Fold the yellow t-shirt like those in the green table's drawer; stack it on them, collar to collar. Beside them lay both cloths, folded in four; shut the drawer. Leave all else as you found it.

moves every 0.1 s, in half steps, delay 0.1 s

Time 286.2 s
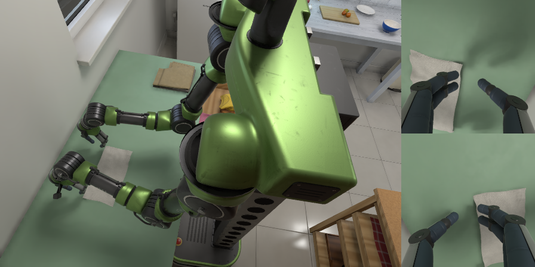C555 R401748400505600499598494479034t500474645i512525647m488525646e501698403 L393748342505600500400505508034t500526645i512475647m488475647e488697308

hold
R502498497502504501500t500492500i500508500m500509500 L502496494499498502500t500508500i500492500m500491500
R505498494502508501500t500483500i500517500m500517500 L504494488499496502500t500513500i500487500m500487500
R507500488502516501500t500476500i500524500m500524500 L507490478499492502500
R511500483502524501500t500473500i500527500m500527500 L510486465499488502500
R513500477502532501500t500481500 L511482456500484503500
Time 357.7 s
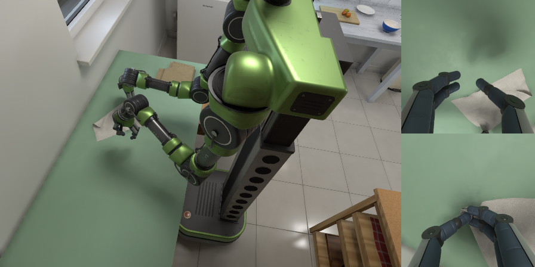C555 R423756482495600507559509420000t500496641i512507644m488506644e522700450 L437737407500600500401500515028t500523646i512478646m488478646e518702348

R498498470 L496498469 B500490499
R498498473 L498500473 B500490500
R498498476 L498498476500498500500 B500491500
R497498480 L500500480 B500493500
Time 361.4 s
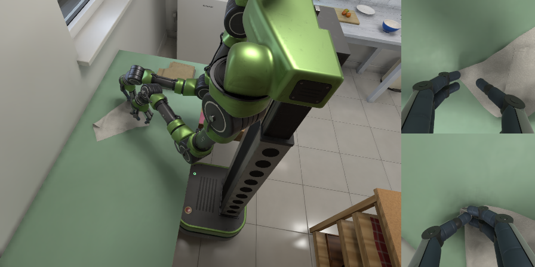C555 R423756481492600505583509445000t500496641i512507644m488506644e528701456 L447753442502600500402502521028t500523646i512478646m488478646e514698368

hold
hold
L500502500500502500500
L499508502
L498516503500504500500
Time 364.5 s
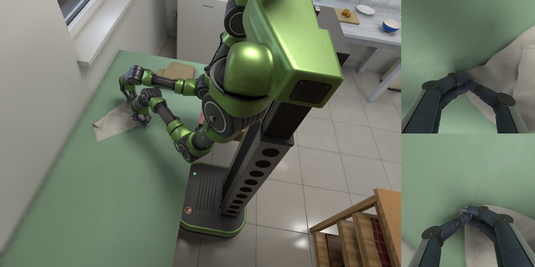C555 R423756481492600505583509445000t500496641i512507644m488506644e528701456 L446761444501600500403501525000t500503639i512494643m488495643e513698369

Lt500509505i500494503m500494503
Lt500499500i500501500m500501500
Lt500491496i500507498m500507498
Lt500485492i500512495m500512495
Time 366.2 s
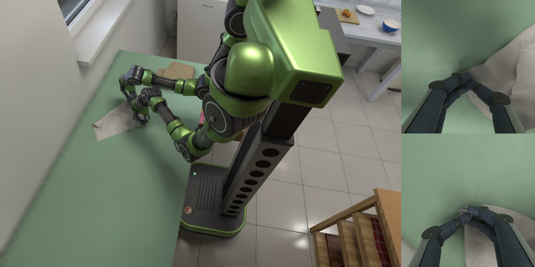C555 R423756481492600505583509445000t500496641i512507644m488506644e527701456 L446760444501600500403501525000t500502644i512498646m488498646e513698369

Lt500481489i500516492
hold
Lm500516492
hold
hold
L501498498
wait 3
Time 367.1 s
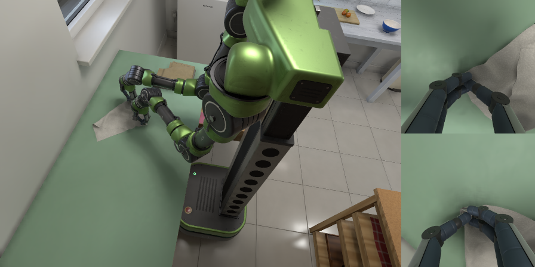C555 R423756481492600505583509445000t500496641i512507644m488506644e527701456 L446760444501600500403501525000t500501644i512499646m488499646e513698369

L501500498
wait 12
L501496498
L501494498t500487492i500511494m500512494
L501490498500500497500t500498498i500501498m500501498
L500486500t500505501i500496500m500496500
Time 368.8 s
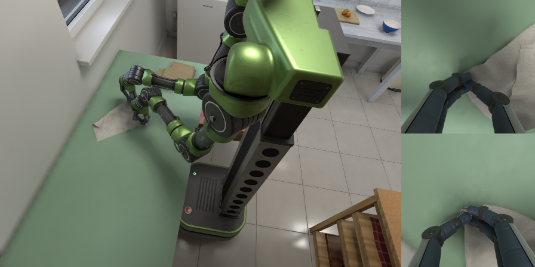C555 R423756481492600505583509445000t500496641i512507644m488506644e528701456 L446759444501600500403501525000t500501644i512498646m488499646e513698369

L497486500t500515501i500487500m500486500
L493488500t500521502i500482501m500484500
L489492501t500518501i500479501m500479501
L485494503t500514501
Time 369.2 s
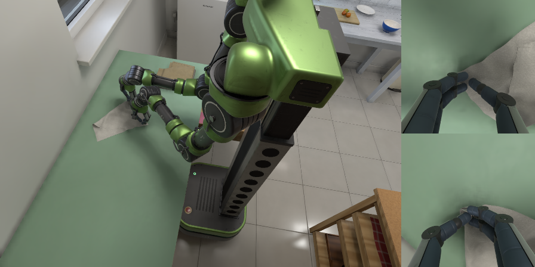C555 R423756481492600505583509445000t500496641i512507644m488506644e528701456 L445758444502600500403502525015t500517645i512485646m488486646e512697370

L483496502t500507500i500492500
L483496502m500496500
L486496502
L489496501500500500500
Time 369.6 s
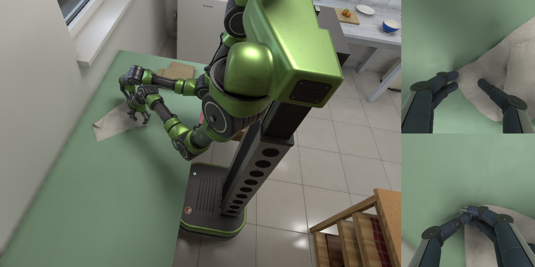C555 R423756481492600505583509445000t500496641i512507644m488506644e528701456 L443757445502600500403502525035t500527646i512474647m488474647e510696372

L494498501
hold
hold
hold
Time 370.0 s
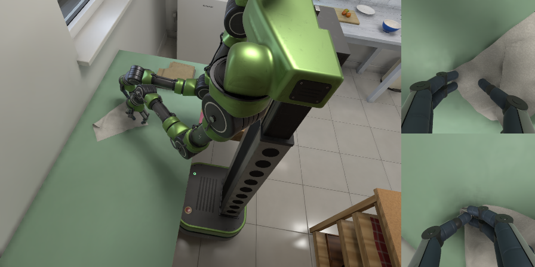C555 R423756481492600505583509445000t500496641i512507644m488506644e528701456 L441757445503600500403503525036t500527646i512474647m488474647e510696372

L501500498
L503504500
L502510501
L502514501
L500514503
L502512501
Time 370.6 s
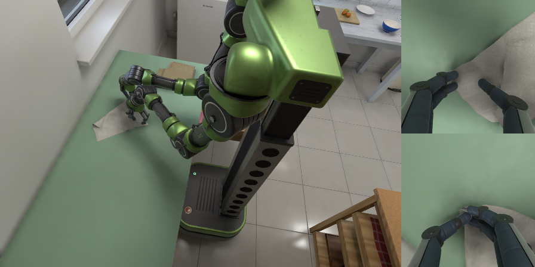C555 R423756481492600505583509445000t500496641i512507644m488506644e528701456 L441759445503600500403503525036t500527646i512474647m488474647e509696373

L502510501
L503508500
L503508500
L503508500500500497500m500501500
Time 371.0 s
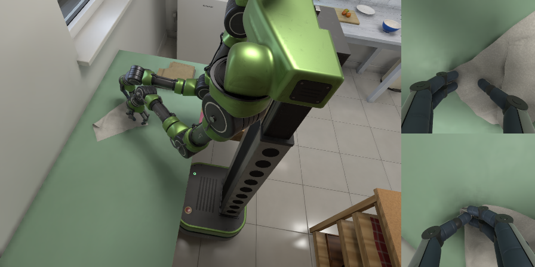C555 R423756481492600505583509445000t500496641i512507644m488506644e528701456 L441760446502600500403502525035t500526645i512474647m488474647e509696373

Lt500496499i500504499m500505499
Lt500491498i500508498m500509498
Lt500484495i500513496m500513496
Lt500481493i500515495m500515495
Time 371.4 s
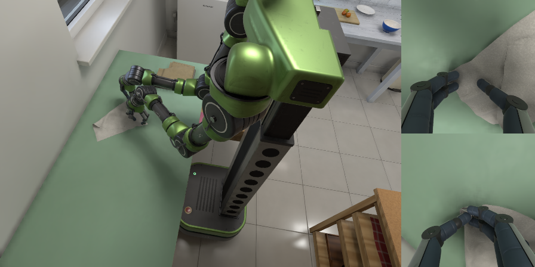C555 R423756481492600505583509445000t500496641i512507644m488506644e527701456 L441760446502600500403502525025t500521644i512479645m488479646e509695373

Lt500484494i500513496m500513496
L502500497t500490497i500509498m500510498
Lt500497500i500504500m500505500
L501498498498500499500t500501503i500501502m500501502
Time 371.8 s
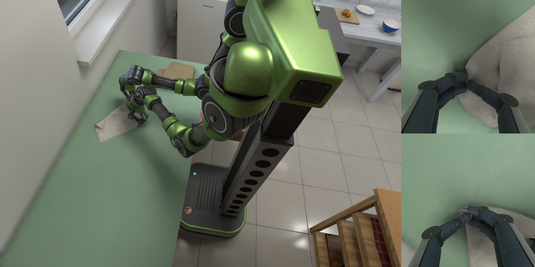C555 R423756481492600505583509445000t500496641i512507644m488506644e528701456 L441761446503600500403503525000t500504638i512492642m488493642e509695373

Lt500503503i500500502m500499501
L501498498500500497500t500503503i500499502m500498501
Lt500503503m500498502
Lt500504503i500497502m500498502
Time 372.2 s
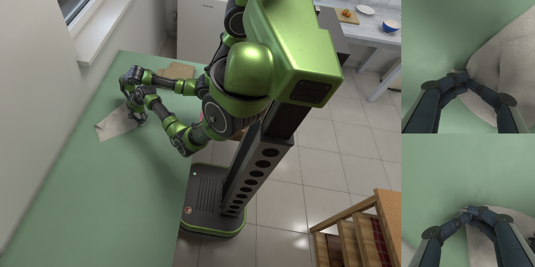C555 R423756481492600505583509445000t500496641i512507644m488506644e528701456 L441761446504600499403504525000t500507641i512492643m488492643e508695374

Lt500504502m500498502
Lt500504502
Lt500504502i500498501m500498501
hold
Lt500504502i500498501m500498501
hold
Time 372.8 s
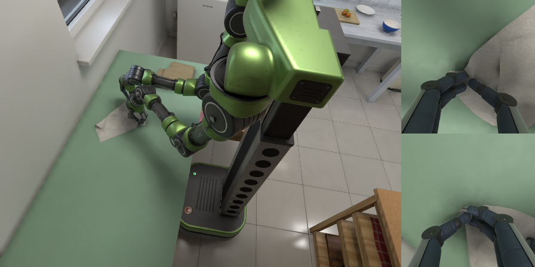C555 R423756481492600505583509445000t500496641i512507644m488506644e528701456 L441760446504600499403504525003t500509643i512489645m488490646e508695374

L502500497500498500500m500498501
L502492497500492500500
L502484497500486503500t500505502i500497501m500497501
L502480497500478503500t500510502i500492501m500492501
L502480497500474503500t500515501i500486501m500486501
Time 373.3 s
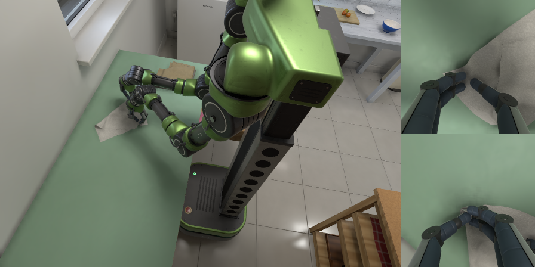C555 R423756481492600505583509445000t500496641i512507644m488506644e528701456 L441759446504600500402504519011t500514645i512486646m488487647e509695374

L502484494500470503500t500515500i500486500m500485500
L500488493500468500500
L502490491500468500500
L502492491500468500500
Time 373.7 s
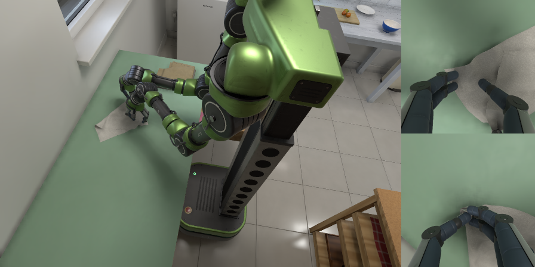C555 R423756481492600505583509445000t500496641i512507644m488506644e528701456 L441756445503600500400503502039t500529645i512473646m488473647e509695375

L500492490499468502500
L501492488499468502500i500499500
L501494488500468500500
L501494488500470500500
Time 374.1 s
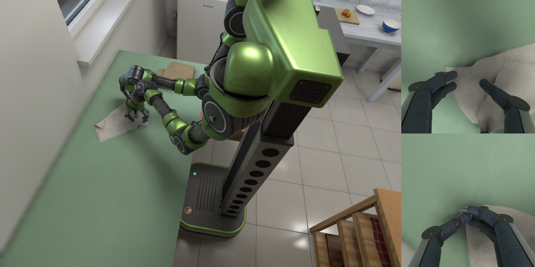C555 R423756481492600505583509445000t500496641i512507644m488506644e528701456 L441756443503600501401503484040t500529645i512472646m488472647e508694376

L501496488500474500500
L502496491500482500500
hold
hold
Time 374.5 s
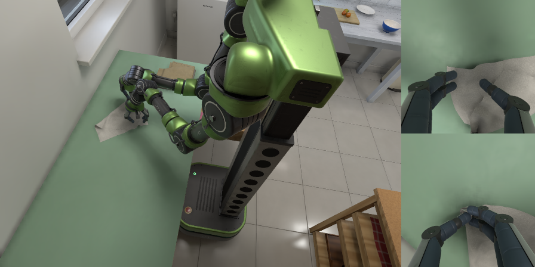C555 R423756481492600505583509445000t500496641i512507644m488506644e528701456 L441755442503600501404503473040t500529645i512472646m488472647e508694377

L501498498500498500500
hold
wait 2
R501498498500496500500 L501502498
R503498500500492500500 L501506498
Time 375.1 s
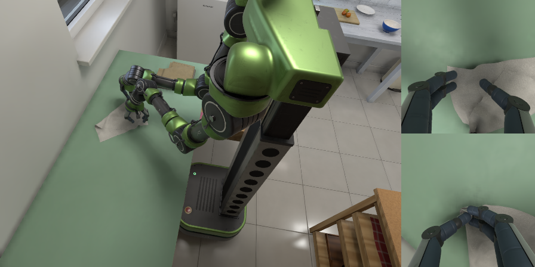C555 R423756481492600505583509445000t500496641i512507644m488506644e528701456 L441755442503600501404503472040t500529645i512472646m488472647e508694377

R502498501500488500500 L503510500
R502498504502484501500 L503514500499500502500
R500498503502482501500 L503516502
R502498504500482500500 L502518501499502502500
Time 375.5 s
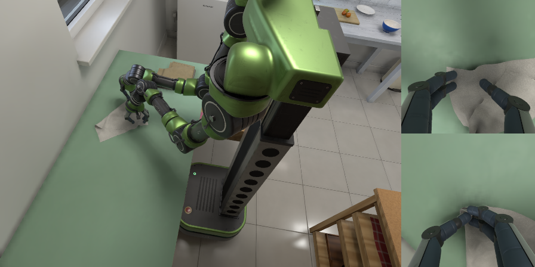C555 R423756482492600504587509452000t500496641i512507644m488506644e528701456 L442757443502600501404502472040t500529645i512472646m488472647e508694377

R502498501500486500500 L502516501
R502498501500488500500 L502514501
L503512500
L503508500
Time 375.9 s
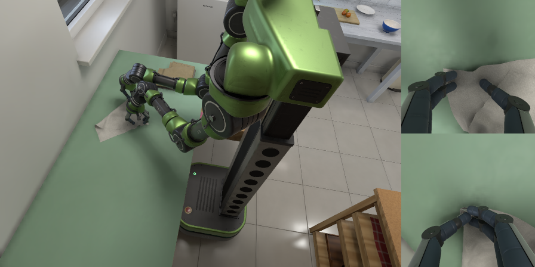C555 R423756482492600504591509458000t500496641i512507644m488507644e529701456 L441760443502600500404502473040t500529645i512472646m488472647e507693378

L503508500
R501498498
hold
Lt500500501
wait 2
Lt500497500i500502500m500503500
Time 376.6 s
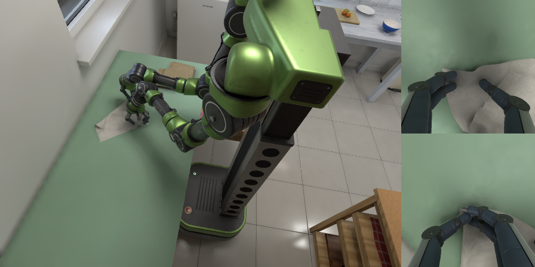C555 R423756482491600504591509459000t500496641i512507644m488507644e529701456 L441760443501600500404501473040t500528645i512472646m488472646e507693378

Lt500491498i500508499m500508499
Lt500485495i500512497m500513497
Lt500486496i500512497
Li500509498m500509498
Lt500498501i500503501m500503501
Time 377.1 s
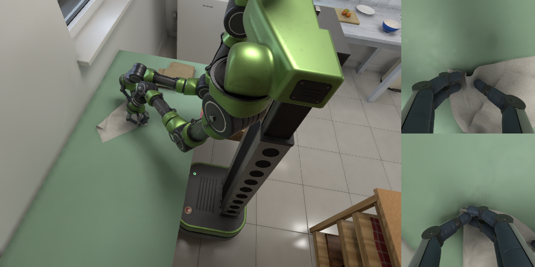C555 R423756482491600504591509459000t500496641i512507644m488507644e529701456 L442760443502600500404502473015t500515641i512483644m488483644e507693378

Lt500501502m500500501
Lt500504503i500497502m500497502
Lt500507503i500494502m500494502
Lt500509503i500492502m500492502
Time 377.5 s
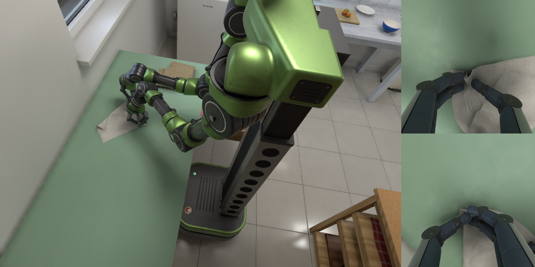C555 R423756482491600504591509459000t500496641i512507644m488507644e529701456 L442760443502600500404502473013t500514643i512485645m488485645e507693378

Lt500510503
Lt500510503i500493502m500493502
Lt500508502i500497501m500497501
Lt500507502i500498501m500498501
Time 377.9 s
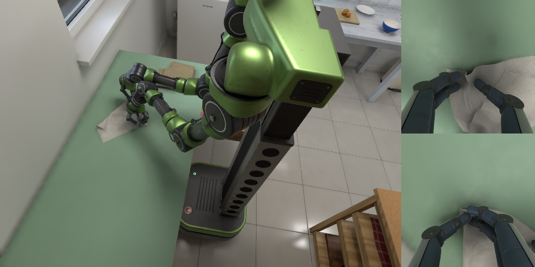C555 R423756482491600504591509459000t500496641i512507644m488507644e529701456 L442760443502600500404502473025t500520645i512478646m488478646e507693378

Lt500502502i500502501m500502501
Lt500494499i500505499m500505499
Lt500486495i500512496m500512496
Lt500480492i500516494m500516494
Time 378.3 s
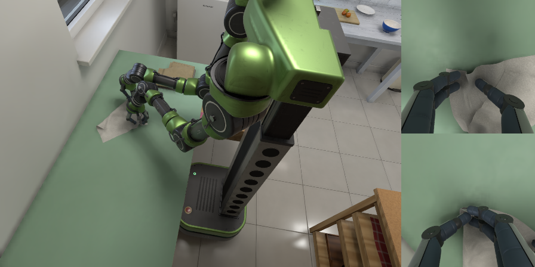C555 R423756482491600504591509459000t500496641i512507644m488507644e529701456 L441760443502600500404502473022t500519645i512480646m488480646e507693378

Lt500488495i500510497m500510497
Lt500497500i500503500m500503500
Lt500503503i500499502m500499502
Lt500504503i500498502m500498502
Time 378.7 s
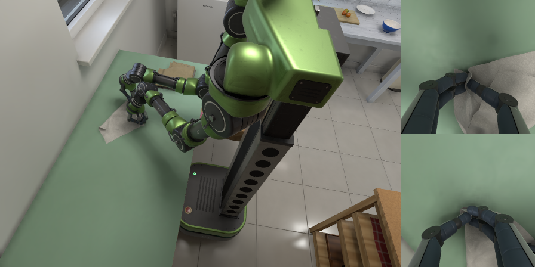C555 R423756482491600504591509459000t500496641i512507644m488507644e529701456 L442761443502600500404502473000t500507640i512490643m488490643e507693378

Lt500506503i500496502m500496502
Lt500508504i500494503m500495503
Lm500494503
Lt500508503i500495502
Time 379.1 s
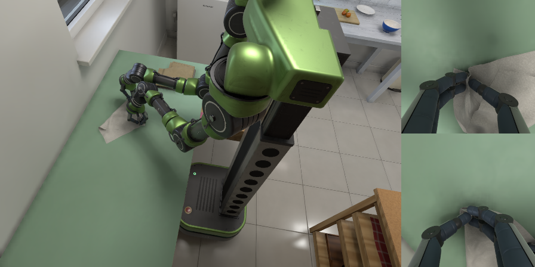C555 R423756482491600504591509459000t500496641i512507644m488507644e529701456 L442760443502600500404502473006t500511643i512488645m488488645e507693378

Lt500508503i500495502m500495502
Lt500508503m500495502
Lt500508503i500496502m500495502
Lt500508502
L502508497500500500500i500497501m500496501
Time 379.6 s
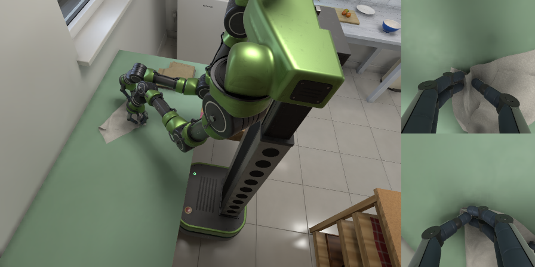C555 R423756482491600504591509459000t500496641i512507644m488507644e529701456 L442760443502600500404502473015t500516645i512484647m488484647e507693378

Lt500507502
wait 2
Lt500501501i500501500m500501500
Lt500492497i500508497m500508497
L502508497t500484493i500514495m500514495
Lt500480491i500516494m500516494
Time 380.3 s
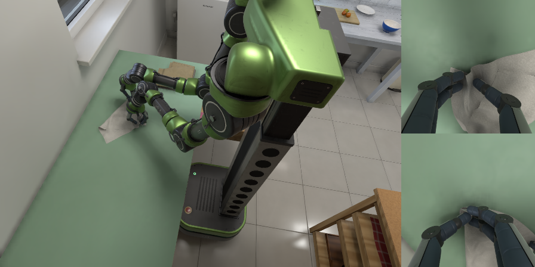C555 R423756482491600504591509459000t500496641i512507644m488507644e529701456 L441760443501600500404501473010t500514644i512487646m488486646e507693378

Lt500487494i500511496
Lt500491496i500507497
Lt500488495i500510497m500509497
Li500510496
Lt500487494m500509496
Li500511496m500510496
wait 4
Lm500510496
hold
hold
R502488497 L499490494502502501500
R501478496498502499500 L497476490502504501500
